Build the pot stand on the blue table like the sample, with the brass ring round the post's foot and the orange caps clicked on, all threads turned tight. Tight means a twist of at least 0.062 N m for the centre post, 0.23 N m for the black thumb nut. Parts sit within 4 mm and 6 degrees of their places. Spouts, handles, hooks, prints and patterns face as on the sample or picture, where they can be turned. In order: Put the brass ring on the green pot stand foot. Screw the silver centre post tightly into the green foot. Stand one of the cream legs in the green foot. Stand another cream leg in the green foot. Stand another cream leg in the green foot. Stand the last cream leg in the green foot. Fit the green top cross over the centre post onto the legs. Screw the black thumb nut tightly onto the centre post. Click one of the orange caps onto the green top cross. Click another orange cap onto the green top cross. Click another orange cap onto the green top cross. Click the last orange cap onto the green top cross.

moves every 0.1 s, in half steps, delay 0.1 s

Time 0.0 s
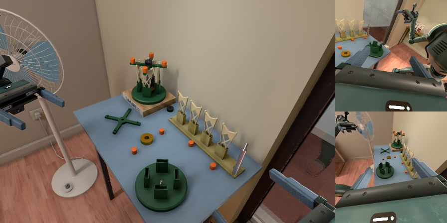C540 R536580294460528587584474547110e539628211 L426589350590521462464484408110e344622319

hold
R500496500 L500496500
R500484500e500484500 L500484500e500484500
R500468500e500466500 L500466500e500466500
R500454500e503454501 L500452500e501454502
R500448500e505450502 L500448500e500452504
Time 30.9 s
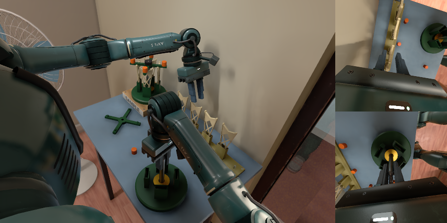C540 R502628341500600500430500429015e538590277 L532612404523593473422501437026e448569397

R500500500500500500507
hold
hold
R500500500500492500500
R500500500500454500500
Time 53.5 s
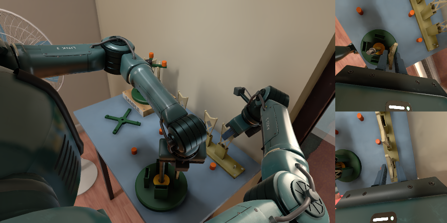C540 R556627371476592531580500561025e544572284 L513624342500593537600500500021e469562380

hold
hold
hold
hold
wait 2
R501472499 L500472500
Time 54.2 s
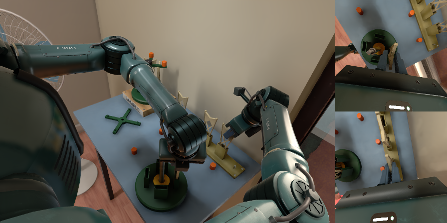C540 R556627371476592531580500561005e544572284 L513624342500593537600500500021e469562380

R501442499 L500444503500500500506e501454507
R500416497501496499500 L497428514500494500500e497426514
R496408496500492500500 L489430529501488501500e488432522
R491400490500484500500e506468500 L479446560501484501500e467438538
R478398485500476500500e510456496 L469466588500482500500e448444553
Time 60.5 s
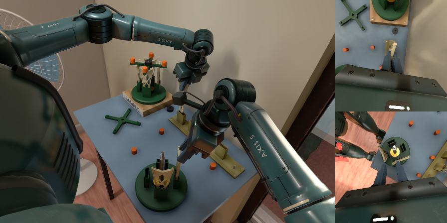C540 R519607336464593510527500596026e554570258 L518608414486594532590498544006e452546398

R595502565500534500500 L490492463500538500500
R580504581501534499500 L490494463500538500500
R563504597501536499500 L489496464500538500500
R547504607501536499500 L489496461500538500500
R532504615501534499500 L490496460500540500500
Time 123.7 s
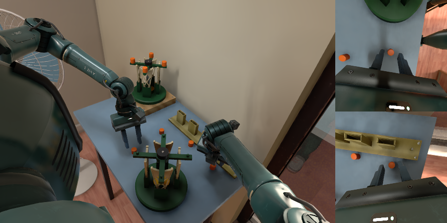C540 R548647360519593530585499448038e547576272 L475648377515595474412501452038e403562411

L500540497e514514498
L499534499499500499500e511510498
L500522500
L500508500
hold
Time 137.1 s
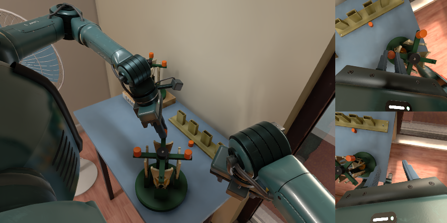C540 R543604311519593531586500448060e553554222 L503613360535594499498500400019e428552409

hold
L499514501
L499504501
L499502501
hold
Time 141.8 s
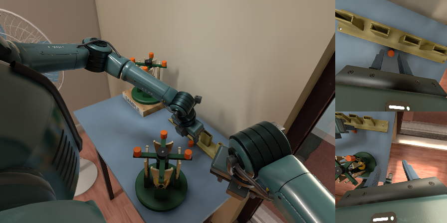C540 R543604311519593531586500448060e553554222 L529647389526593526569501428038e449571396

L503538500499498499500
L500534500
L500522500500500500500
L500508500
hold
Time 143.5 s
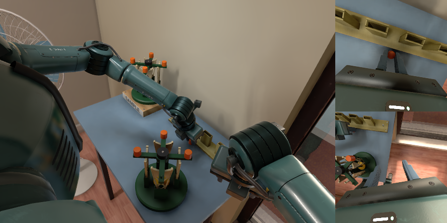C540 R543604311519593531586500448060e553554222 L530647389528593524565500424020e448568398

L500396497500528500500
L499396493500530500500
L494398481500530500500
L487404468500530500500
L478416450501530501500e484450512
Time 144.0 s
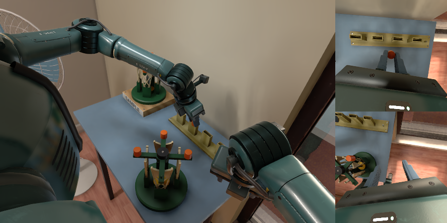C540 R543604311519593531586500448060e553554222 L529619385533593516543500410020e442554404

L469432431501530501500
L462452418499528501500
L458468411499528501500
L457478406500530500500
L454484403500530500500
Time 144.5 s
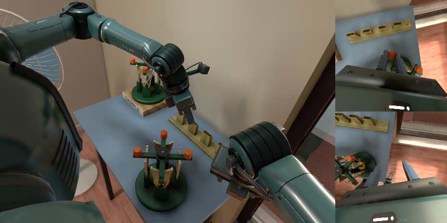C540 R543604311519593531586500448060e553554222 L520605365536593507517501402020e440547405

L454484403499530501500
L454484403499530501500e525484485
L454488403499530501500
L454494403500530500500
L460506412500528500500
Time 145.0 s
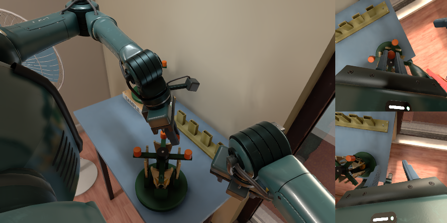C540 R543604311519593531586500448060e553555222 L508602339536593497490501401020e446545401

L465522424500524500500
L477534448499518501500
L488536475499512501500
L496524493
L499510499500502500500
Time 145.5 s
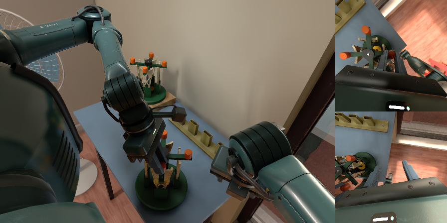C540 R543604311519593531586500448060e553555222 L501608325534593491473501404020e452549398

hold
hold
L501510499
L503522497499500501500
L501532499
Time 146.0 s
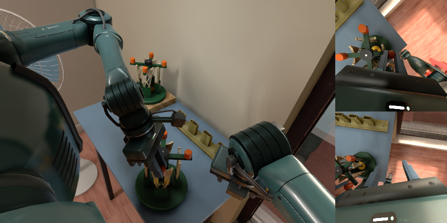C540 R543604311519593531586500448060e553555222 L502611325534594491472501404020e453551397

L500534500
L500534500
L500542500
L499544501e501518499
L499540501e503514497
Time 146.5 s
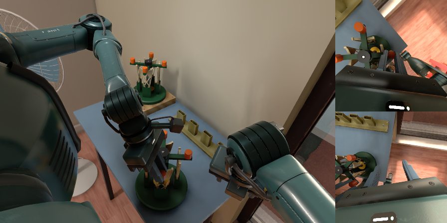C540 R542604311519593531586499448060e553555222 L502614325537592490472501404020e452553398

L499530501e504512496
L499520501e506506495
L499508501
L499500501
L500498500
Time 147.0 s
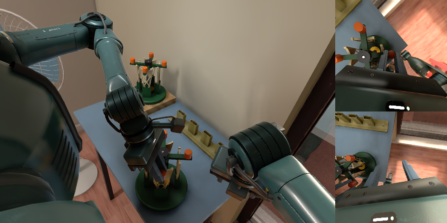C540 R543604311519593531586500448060e553554222 L502614325535593490472501404020e452552397

hold
hold
hold
L500496500500500500513
hold
hold
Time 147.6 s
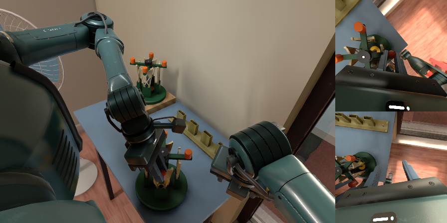C540 R543604311519593531586500448060e553554222 L502613325534593491472501404028e453552397

hold
L499496501
L500472503500498500500
L497446508500494500538
L488436525500490500500
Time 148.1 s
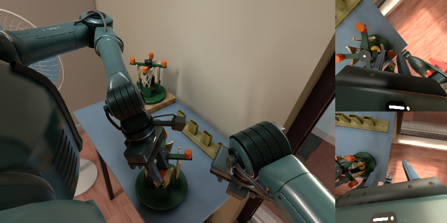C540 R543604311519593531586500448060e553554222 L502609325534593491473501404037e452549398

L474444546500488500500
L460466572500486500500e422472542
L451486589500484500500
L445496597501482501500
L444500598501482501500
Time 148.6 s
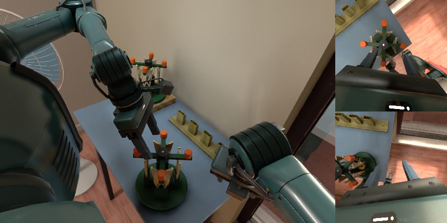C540 R543604311519593531586500448060e553554222 L492599341536593495486500401071e430543408

L445500597501482501500
L448500594500484500500
L456500579500486500500
L466502558501490501500e425496496
L485500531501494501500e466494496
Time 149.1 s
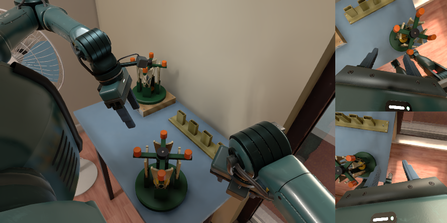C540 R543604311519593531586500448060e553555222 L479598365536593500500500400071e400545412

hold
hold
L500502500
hold
hold
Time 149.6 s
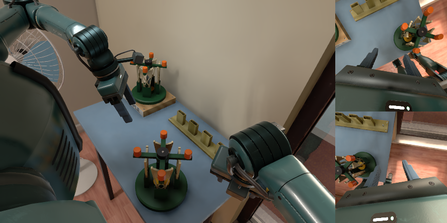C540 R543604311519593531586500448060e553554222 L478599367536593501502500400071e398545411

hold
hold
hold
hold
hold
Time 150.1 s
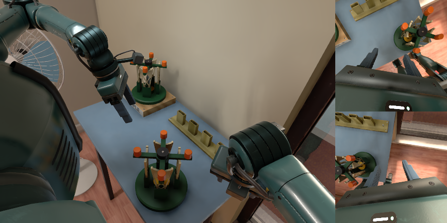C540 R543604311519593531586500448060e553554222 L478599367536593501502500400071e398545411

hold
hold
hold
hold
hold
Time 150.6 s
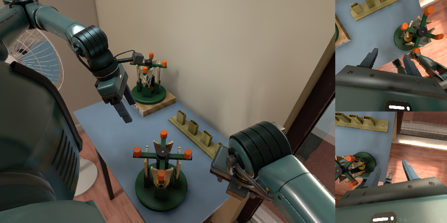C540 R543604311519593531586500448060e553554222 L478599367536593501502500400071e398545411

done
